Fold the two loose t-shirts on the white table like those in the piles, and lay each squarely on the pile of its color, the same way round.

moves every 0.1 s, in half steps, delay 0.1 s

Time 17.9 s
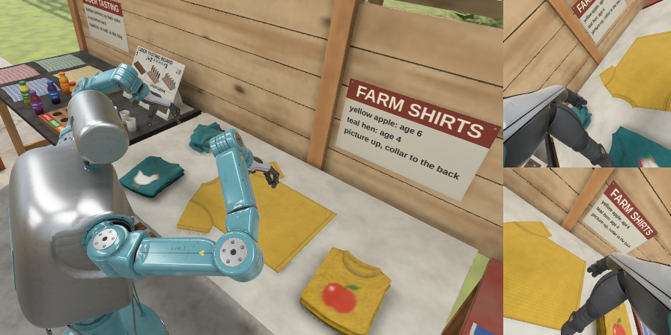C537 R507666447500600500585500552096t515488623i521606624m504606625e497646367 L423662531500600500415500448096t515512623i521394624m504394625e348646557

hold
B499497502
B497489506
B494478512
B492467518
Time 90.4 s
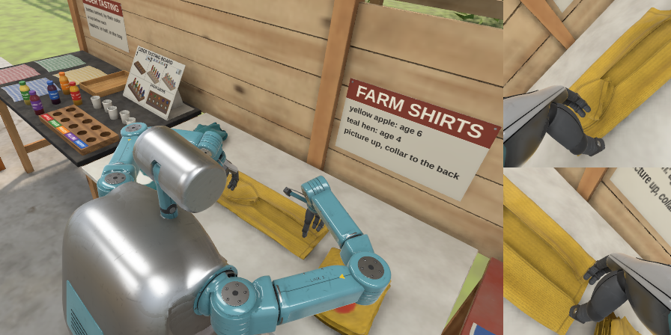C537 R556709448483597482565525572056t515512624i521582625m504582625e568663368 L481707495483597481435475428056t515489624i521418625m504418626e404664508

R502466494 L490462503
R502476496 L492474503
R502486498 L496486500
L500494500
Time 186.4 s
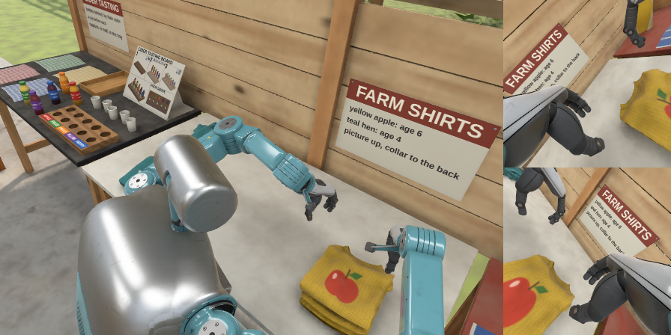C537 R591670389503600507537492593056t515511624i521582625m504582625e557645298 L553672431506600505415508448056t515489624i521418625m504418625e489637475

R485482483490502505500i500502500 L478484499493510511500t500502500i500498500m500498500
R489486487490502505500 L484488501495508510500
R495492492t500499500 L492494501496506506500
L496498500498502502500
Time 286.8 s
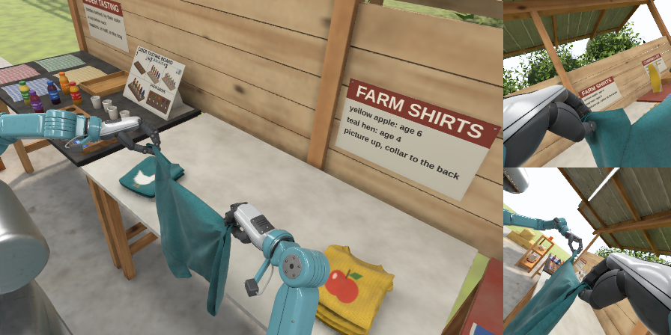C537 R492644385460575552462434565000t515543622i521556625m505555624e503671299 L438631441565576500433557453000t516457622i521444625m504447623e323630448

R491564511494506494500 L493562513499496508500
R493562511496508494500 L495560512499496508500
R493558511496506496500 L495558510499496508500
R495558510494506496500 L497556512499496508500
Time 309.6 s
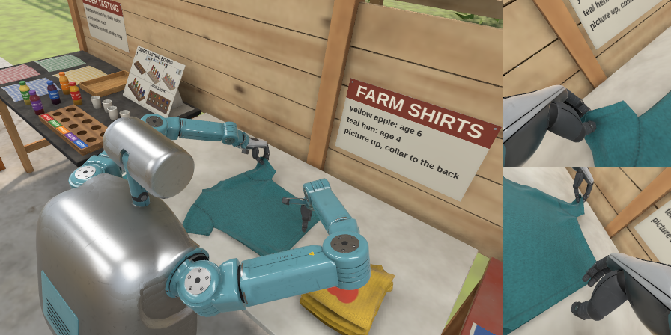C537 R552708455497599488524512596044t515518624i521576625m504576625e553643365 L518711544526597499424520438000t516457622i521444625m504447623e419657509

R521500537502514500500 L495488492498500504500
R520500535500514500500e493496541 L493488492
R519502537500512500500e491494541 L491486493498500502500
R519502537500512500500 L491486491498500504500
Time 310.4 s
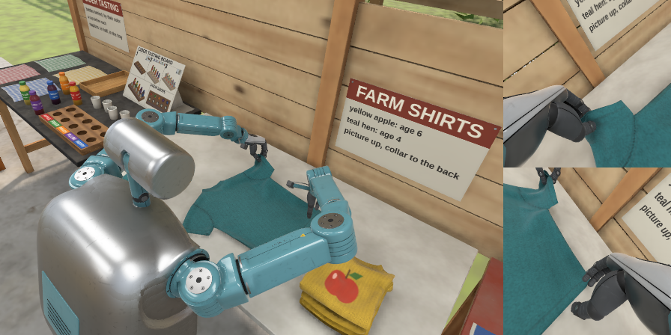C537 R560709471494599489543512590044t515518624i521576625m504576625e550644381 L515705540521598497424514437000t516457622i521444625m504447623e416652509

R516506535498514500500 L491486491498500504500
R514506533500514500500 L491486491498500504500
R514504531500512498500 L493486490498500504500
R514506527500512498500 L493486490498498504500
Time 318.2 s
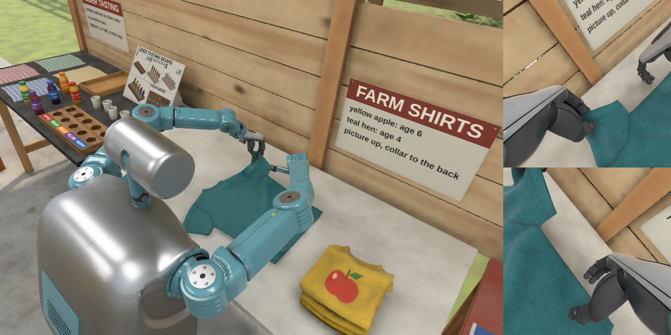C537 R550718501494599489550512586059t515510624i521584625m504584625e531656414 L512699536514599494423507436000t516457622i521444625m504447623e415648509

R483510509
R486504501498502500500
R484502495496504502500
R481500489494504504500e498486500
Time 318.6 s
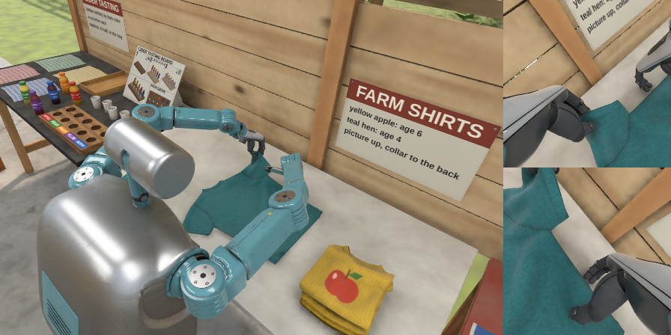C537 R546721503494599489550512585059t515510624i521584625m504584625e529658416 L512699536514599494423507436000t516457622i521444625m504447623e415648509

R481498485494504504500
R479496485494504504500
R481500483492506505500
R485500487492506505500
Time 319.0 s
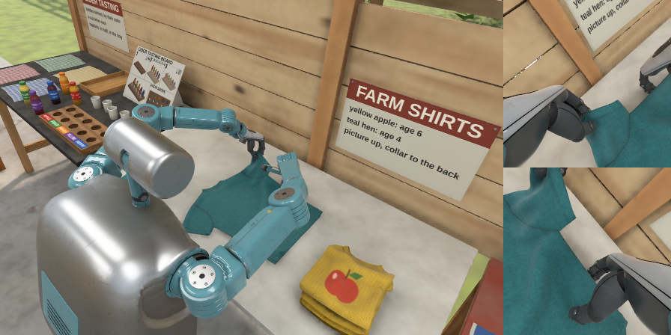C537 R541721500490598485553518583060t515510624i521584625m504584625e529655415 L512699536514599494423507436000t516457622i521444625m504447623e415648509

R491498491494504502500
R499498492
R507500491
R517502487
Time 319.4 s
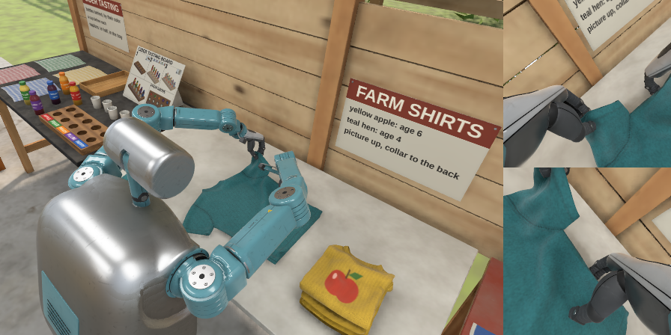C537 R539721498488598482555522581060t515510624i521584625m504584625e529654415 L512699536514599494423507436000t516457622i521444625m504447623e415648509

R523500480
R528500476
R530500474
R528500476
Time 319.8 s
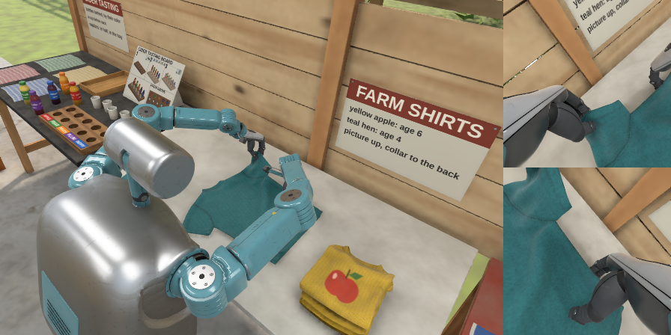C537 R544721494488598482555522581060t515510624i521584625m504584625e533653411 L512699536514599494423507436000t516457622i521444625m504447623e415648509

R527498478
R525500478
R525500480e513492483
R525500480
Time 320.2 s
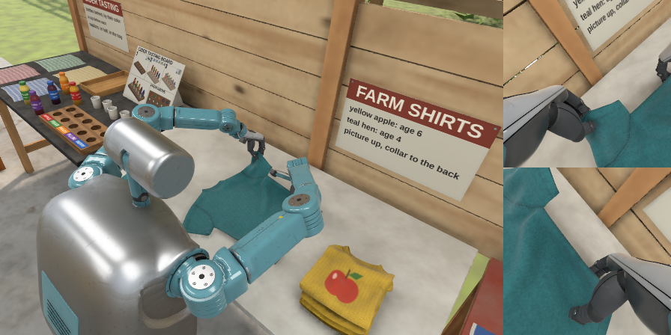C537 R549721490488598482555522581060t515510624i521584625m504584625e537653407 L512699536514599494423507436000t516457622i521444625m504447623e415648509

R525498480
R527500478
R525500480
R523500482
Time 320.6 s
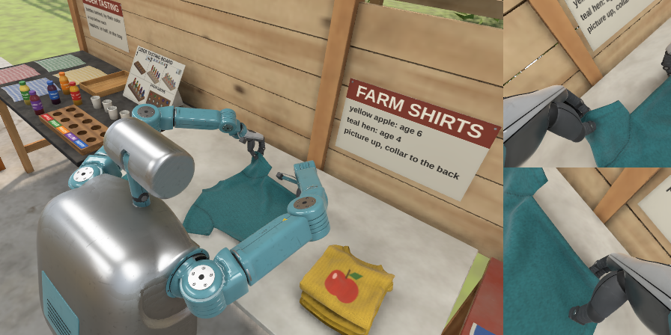C537 R555720485488598482555522581060t515510624i521584625m504584625e540652403 L512699536514599494423507436000t516457622i521444625m504447623e414648509

R521500483
R519500485
R517500487
R515500489
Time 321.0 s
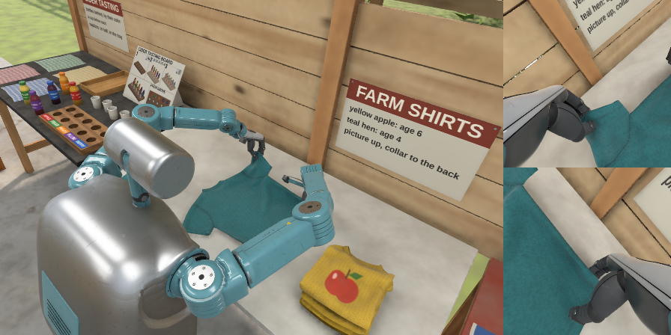C537 R559720481488598482555522581060t515510624i521584625m504584625e542652400 L512699536514599494423507436000t516457622i521444625m504447623e414648509

R509500491
hold
R502498500
hold
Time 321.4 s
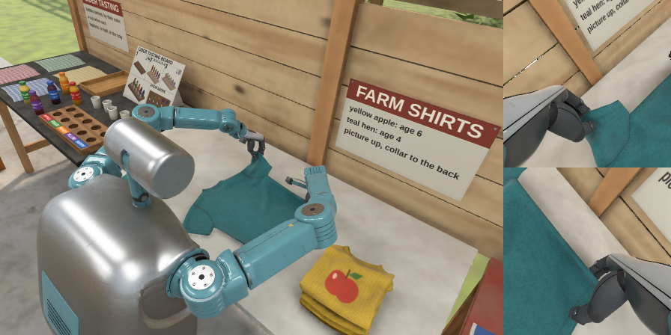C537 R561721480488598482555522581060t515510624i521584625m504584625e544652398 L512699536514599494423507436000t516457622i521444625m504447623e414648509

hold
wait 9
R502502500t500502500i500499500
Rt501506500i500497500m500498500
R502502502500500502500t500503500
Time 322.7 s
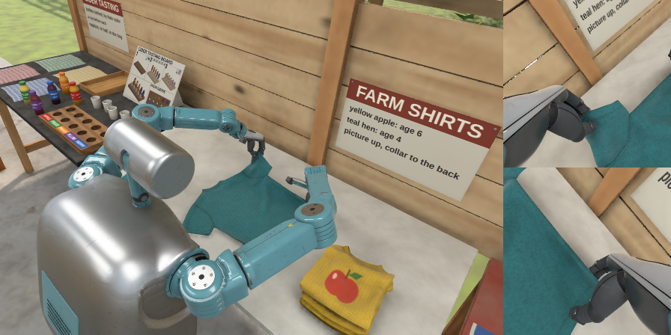C537 R562721480488598482555522581058t515511624i521583625m504584625e543652398 L512699536514599494423507436000t516457622i521444625m504447623e415648509

R502500504t500505500i500495500m500495500
R504500504i500495500m500495500
R504500502t500504500i500495500m500495500
R504502502t500504500i500495500m500495500
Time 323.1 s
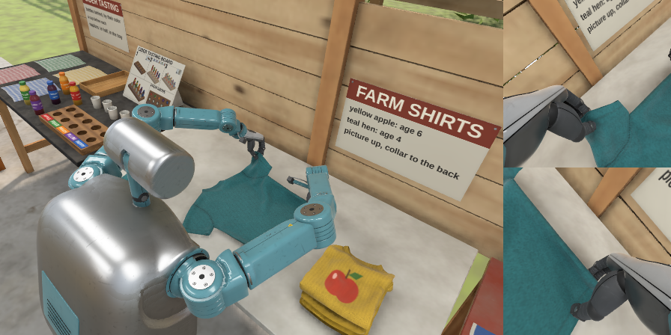C537 R562721480487597482555522581049t515515624i521579625m504580625e543653399 L512699536514599494423507436000t516457622i521444625m504447623e415648509

R504502504t500504500i500495500m500495500
R502502504498500500500i500496500m500495500
R502502504t500504500i500495500m500495500
R502500504m500495500
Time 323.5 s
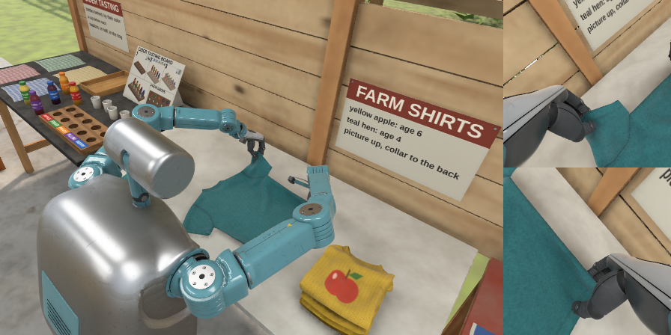C537 R563721481487597481555523580038t515520624i521572625m504573625e543654400 L512699536514599494423507436000t516457622i521444625m504447623e415648509

R504500502t500504500i500496500m500495500
R504500502t500504500i500497500m500496500
R502500504t500504500i500496500m500495500
R502500506t500504500i500496500
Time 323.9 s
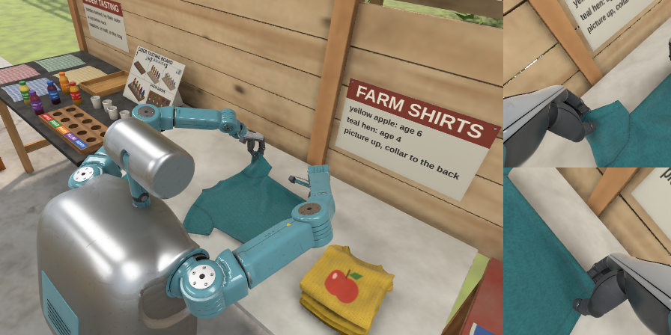C537 R564721481487597481555523580029t515524624i521568625m504567625e542654401 L512699536514599494423507436000t516457622i521444625m504447623e415648509

R502500506t500504500i500495500m500496500
R502500504t500504500m500497500
R502500504t500504500i500495500m500496500
R502500504t500504500
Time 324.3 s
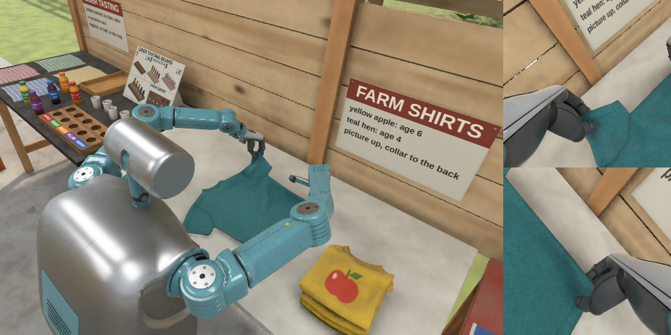C537 R564721482487597481555523580019t515529624i521562625m504562625e541655402 L512699536514599494423507436000t516457622i521444625m504447623e415648509

R502500504t500504500i500495500m500495500
R502500504t500504500
R502500504t500504500i500495500m500495500
R502500502t499504500i500495500m500495500
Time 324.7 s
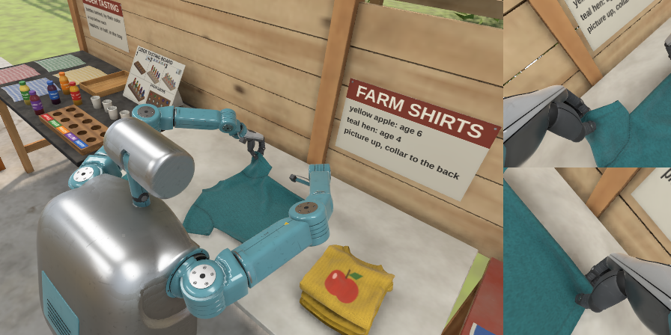C537 R565721483487597481555523580009t516534624i521557625m504557626e541656403 L512699536514599494423507436000t516457622i521444625m504447623e415648509

R502500502t499505500i500495500m500495500
Rt500505500i500494500m500494500
Rt500505500i500494499m500494500
Rt500506499i500494498m500494499
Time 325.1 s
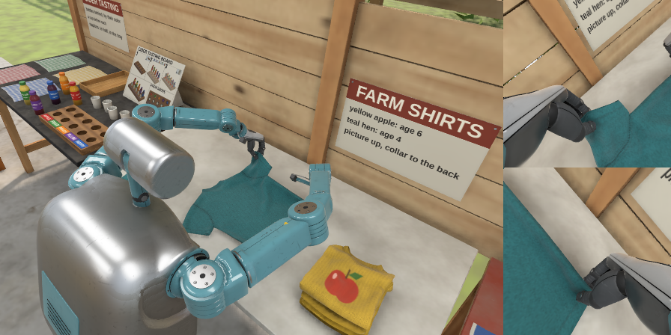C537 R565721484487597481555523580000t515537625i522552626m504551626e540656404 L512699536514599494423507436000t516457622i521444625m504447623e415648509

Rt500506499i499496499m500498499
Rt501515496i498491497m500495497
Rt502522492i498486495m500493496
Rt503526490i498483493m501491495
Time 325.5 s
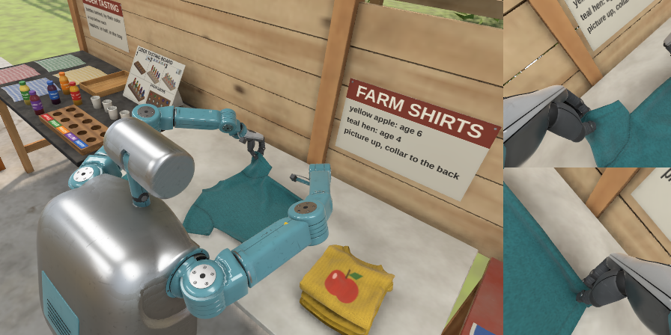C537 R565721484487597481555523580000t514537626i521551626m504550626e540656404 L512699536514599494423507436000t516457622i521444625m504447623e415648509

Rm501490495
Rt503527489
Ri498484493
hold
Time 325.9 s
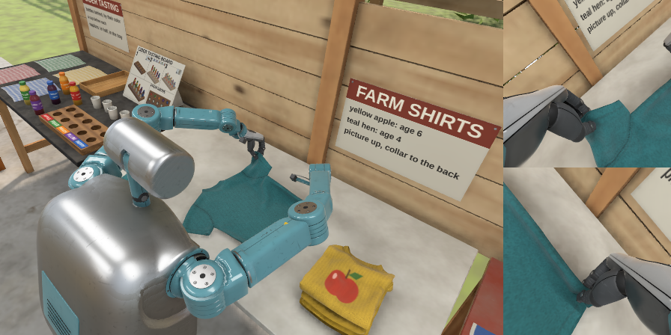C537 R565721484487597481555523580000t514537626i521550625m503549626e540656404 L512699536514599494423507436000t516457622i521444625m504447623e415648509

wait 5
R498496498502500500500 L498498498
R498492496504500498500 L496498494500502500500
R498488494506500496500 L493496492
R498486494506500496500 L493496492500502502500
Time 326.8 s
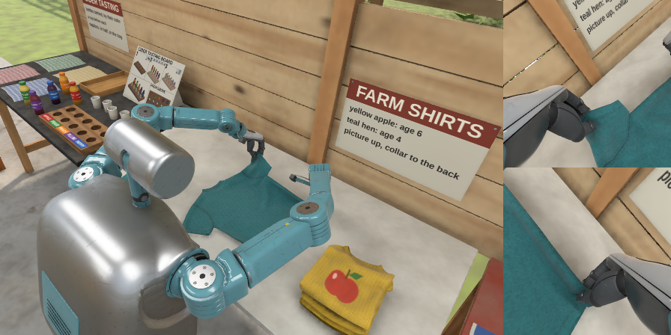C537 R565720483488598483555521581000t514537626i521549625m502549626e541655402 L511699535514599494423507437000t516457622i521444625m504447623e414647509

R498484494506500498500e509478483 L493496490500502502500
R498486494506502498500 L493494490502502500500
R496486494506500498500 L491494489502502500500e490488501
R495488492506500496500 L491494489e492488501
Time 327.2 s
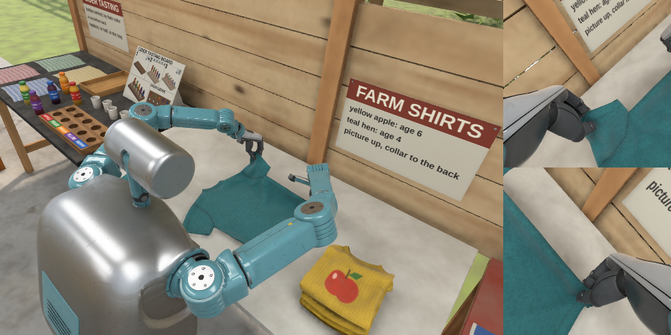C537 R564717482491599487556516581000t514537626i521549625m502549626e543651398 L510698533514599495422507438000t516457622i521444625m504447623e412646510

R495490490506500496500 L491496487500502502500e490492501
R493494490506500496500 L489498487500504502500e490496503
R493492490506500496500 L487494483e484488501
R491492489506500496500 L485494481502502500500e480488501
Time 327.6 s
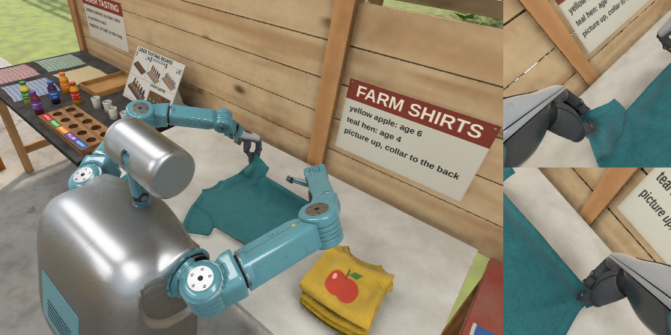C537 R563715480494599491556510582000t514537626i521549625m502549626e545648394 L507697531513599495421507440000t516457622i521444625m504447623e410645510

R491492489506500496500 L485494481502502500500
R491494489506500498500 L483498479
R491496489506500498500 L483498481502502500500
R491494489508500495500 L485496481
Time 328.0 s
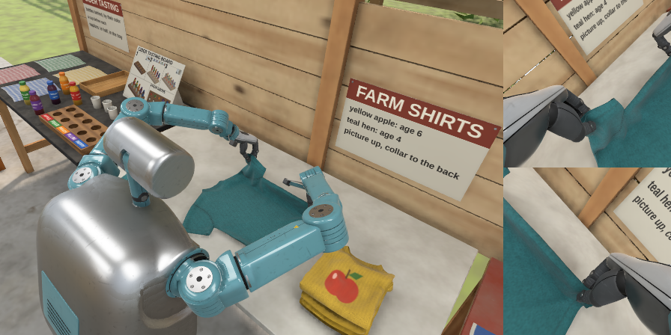C537 R562714478496600495557506582000t514537626i521549625m502549626e547645390 L504696527513599496420508441000t516457622i521444625m504447623e406643510

R491494489508500495500 L487496481502504502500
R493496488506500496500 L487498485
R495496492506500496500 L489498489
R496498494506500496500 L493498490500502500500
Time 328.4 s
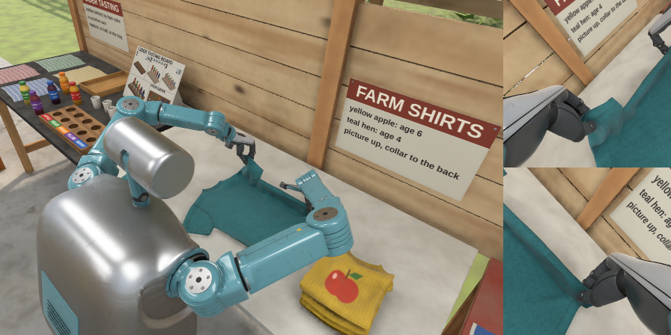C537 R560713476500600501557499582000t514537626i521549625m502549626e548643386 L501695523512599497419508442000t516457622i521444625m504447623e403642511

hold
L498500498
hold
L500500500
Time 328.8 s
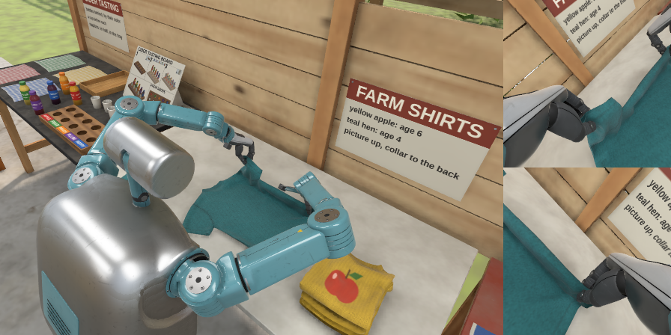C537 R560712476502600503557497582000t514537626i521549625m502549626e549643384 L500695522512599497418508443000t516457622i521444625m504447623e401641511

hold
R500500500
hold
L500500500502500500500
R498500498504500498500 L496502496504498498500
R496500496508502493500 L491504491504496498500
R495502492510502493500 L487506485506496498500
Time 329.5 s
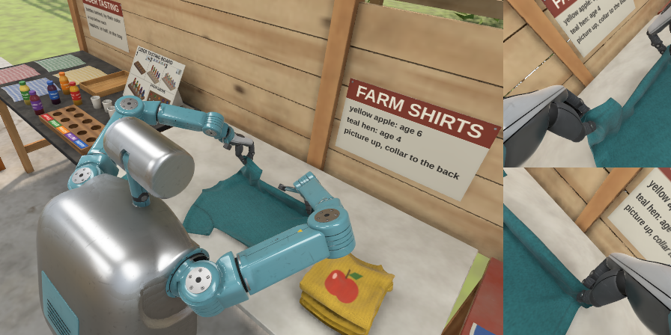C537 R560712476502600504557496582000t514537626i521549625m502549626e549643384 L500695522513599498419510443000t516457622i521444625m504447623e401641511

R493502492510502493500e503496488 L485508483506496496500
R493504492510502493500 L485508479506494496500
R491502493510502493500 L483510479506494496500e488498501
R493504490508502493500 L482510477506496496500e486498501
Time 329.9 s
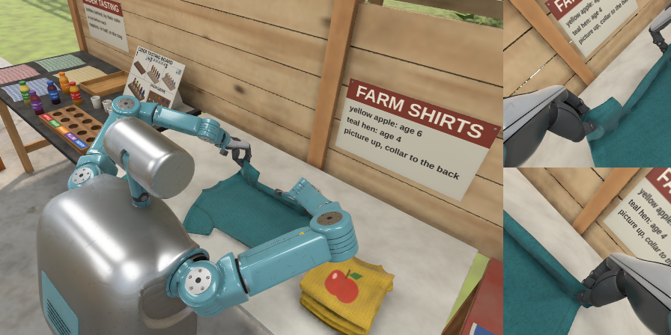C537 R558713474508599511557487581000t514537626i521549625m502549626e550643381 L497697518516599503421514440000t516457622i521444625m504447623e398642511

R491504491508502493500 L480512477506496496500e488500501
R491504491510502493500 L480512477506494496500e488506503
R493504490510500493500 L482514477506494498500e494506502
R493506492510500493500 L485516479504496498500
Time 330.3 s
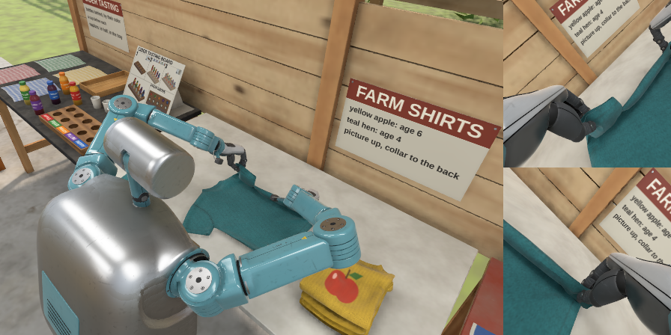C537 R557713473512598516558480579000t514537625i521549625m502549626e551645378 L494699514518598507423519439000t516457622i521444625m504447623e395642512

R493506492510502493500 L485516481506496498500
R491506493508502493500 L483520479506494498500
R493506490508500493500 L483522479506492498500
R493506490510500493500 L483522479506492498500
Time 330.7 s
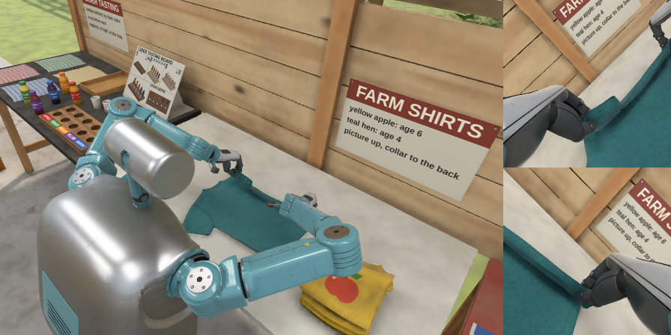C537 R556715471517596523557471577000t514537625i521549625m502549626e552648375 L490702509520597513427524436000t516457622i521444625m504447623e395644512

R493508490510502493500 L485524479506494500500
R493508492510502493500 L485524481506494500500
R493508492510500493500e502512496 L485524481506494498500
R495506492510500493500 L487524481506494498500
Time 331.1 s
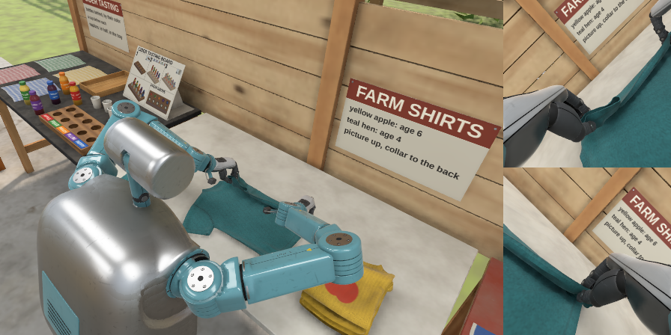C537 R554716470522593530556463574000t514537625i521549625m502549626e553652373 L487707505521596518430528434000t516457622i521444625m504447623e396647513

R494506494508500493500 L489522483506494498500
R494508494508502493500 L489522485504494500500
R494506494506502496500 L489520487502494500500
R496506494504500496500 L489518487
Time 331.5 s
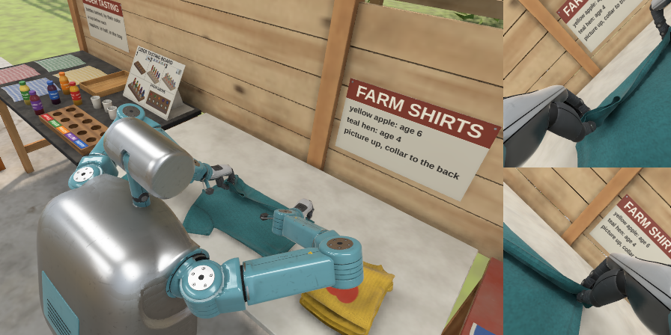C537 R553717468527590535554456571000t514537625i521549625m503549626e554655372 L484712502522595523434531432000t516457622i521444625m504447623e399650513

R496508494504500496500 L489518487502496498500e512508499
R496508494506502496500 L491520487502494498500
R496506494 L491518489
R496506496504500498500 L491516491500496500500
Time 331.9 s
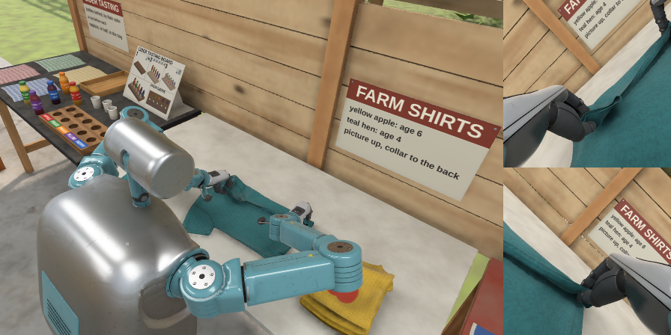C537 R552718467530587538553452569000t514537625i521549625m503549626e554657372 L482716499522594525437533430000t516457622i521444625m504447623e402653513

R496506496504500496500 L493514490502494500500
R498506496506502496500 L495512492502494498500
L496508494502496498500
R498500500502500498500
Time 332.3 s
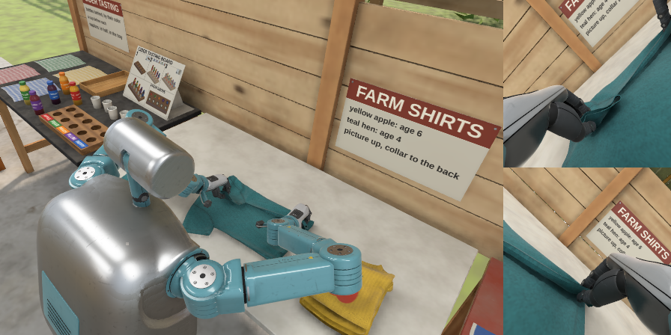C537 R552719466532586541553448567000t514537625i521549625m503549626e554659372 L480719497522594526440534428000t515457622i521444625m504447623e405656513

hold
hold
hold
hold
L500500500
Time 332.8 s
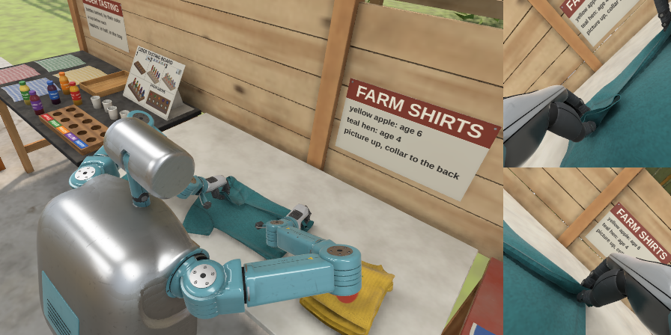C537 R552719466533585541552447567000t514537625i521549625m503549626e554660372 L480719497522594527440535428000t515457622i521444625m504447623e405656513

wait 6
R500502498494500504500t504525491i498486494m502492496 L500500500496500502500t502487496i499511496
R500502496489500511500t503518494i499492496m502496497 L500500498494500504500t501495499i499506498m500499501
R500500496487502513500t502504498i499505500m501505499 L498500498492498507500t500505501i500499500m500495502
R498500494485500511500t501504499i498503500m501502499 L496500496492498507500t500509502i500497500m500494502
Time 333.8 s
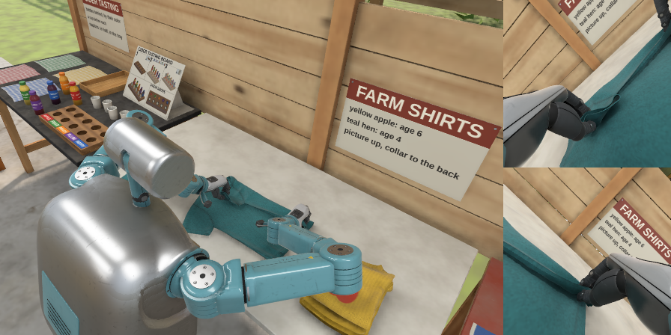C537 R551720466529588537555453569000t514538625i523549625m504550626e554659371 L480719497520595524440531427000t515457623i521443625m504446624e405656513

R496502494485500511500t502497499i498507500m501507499e498474502 L496500496492500507500t500513502i500493500m500492501
R498502494485500513500t502498500i499504500m500504500 L496500496492500507500t500508502i500496501m500497501
R498500494485500513500t502492499i499510499m500509500 L496500496492500507500t500507500i500494500m500494500
R496500494485500511500t500497500i500503500m500503500 L496500496492500507500t500502500i500498500m500498500
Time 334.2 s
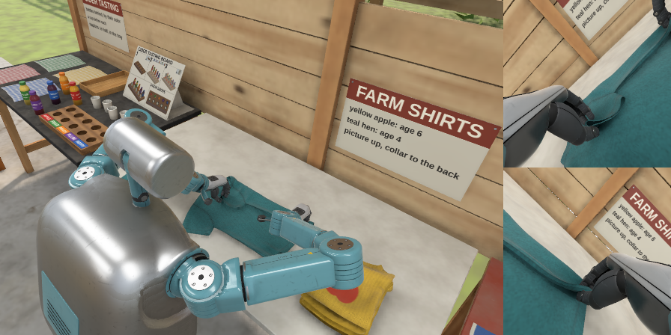C537 R551720464521594527558466574005t515537624i521557625m504557625e554654372 L479719496515597519439524425015t515469625i521438626m504438625e404655513

R496498494487500511500t499493500i500506500m500506500 L496500496490500507500t500505500i500495500m500494500
R496498494487500511500t499497500i500502500m500503500 L496500496490500507500t500502500i500498500m500498500e498486498
R496498494487500511500t500492500i500508500m500508500 L496498496491502509500t500506500i500494500m500494500
R496500496487500511500t500498500i500502500m500502500 L496498494491502509500t500502500i500498500m500499500
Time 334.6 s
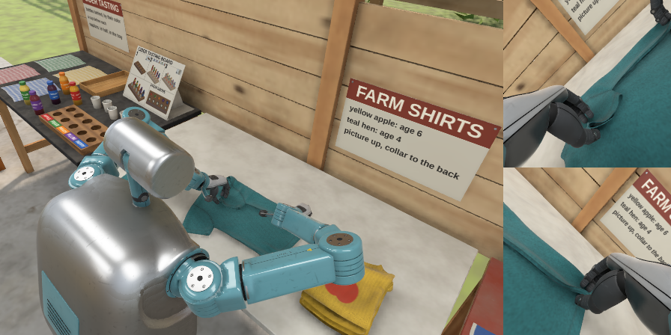C537 R549720462513598517561478577017t515531624i521563625m504563625e553650372 L478720494510599513438516423024t515472624i521434625m504434625e403653513

R496500496487500511500t500494500i500506500m500506500e495478508 L496500494490502507500t500507500i500494500m500494500
R496498494487500511500t500498500i500502500m500502500 L496500494490502507500t500502500i500498500m500498500
R496498494487500509500t500492500i500508500m500507500 L494500494491500509500t500507500i500494500m500493500
R493498492489500509500t500497500i500502500m500502500 L493500492493500509500t500502500i500499500m500498500
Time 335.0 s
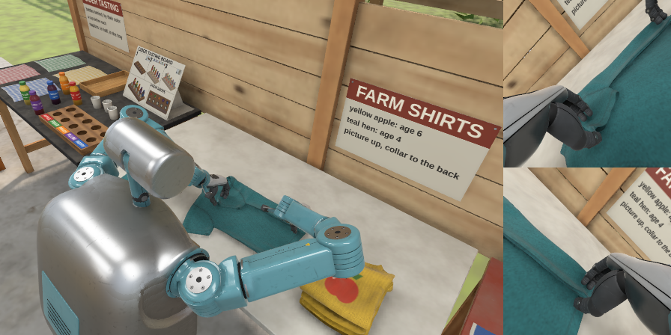C537 R548720461507599509562489578027t515526624i521568625m504568625e552646374 L477720493506600506436508424034t515478624i521429625m504429625e402651513

R491498491491500509500t500493500i500506500m500507500 L491500491494502506500t500505500i500496500m500495500
R489498489494500506500t500498500i500502500m500502500 L489500489494502504500t500502500i500498500m500499500
R487500485494500504500t500494500i500506500m500506500 L487500485494500504500t500503500i500497500m500498500
R485500483t500498500i500502500m500502500 L485498483496500504500m500499500
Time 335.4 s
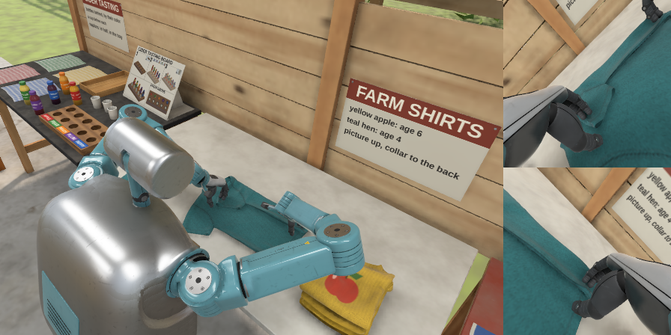C537 R546720459500600502562499579039t515520624i521574625m504574625e552644374 L474720491500600501435501424042t515482624i521425625m504424625e401651513

R485498485496500502500t500496500i500504500m500504500 L485498483496502504500
R487498487494500504500i500502500m500502500 L487500485494502504500
R489500489494500504500t500497500i500503500m500502500 L491500489
R493498492t500497500m500502500 L493498490496500502500
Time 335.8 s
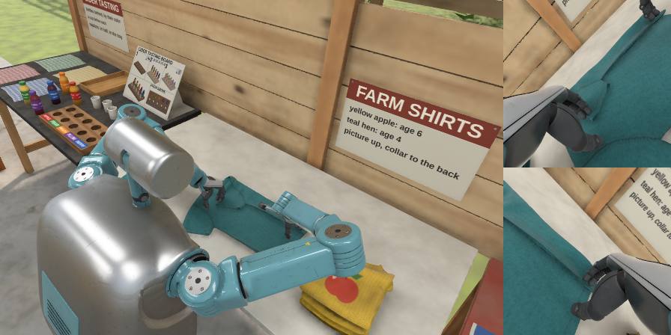C537 R543720455498600498562503578047t515516624i521578625m504578625e552644373 L471719487497600498435496424045t515483624i521423625m504423625e400650513

R496490498500500500500i500502500m500502500e496488502 L498490494
R496482502506500496500t500498500i500502500m500502500 L502482500502502500500
R494472506508500493500 L506474502504502498500e498482498
R492466507508500493500t501498500i500502500m500502500 L508468501504502496500e496476496
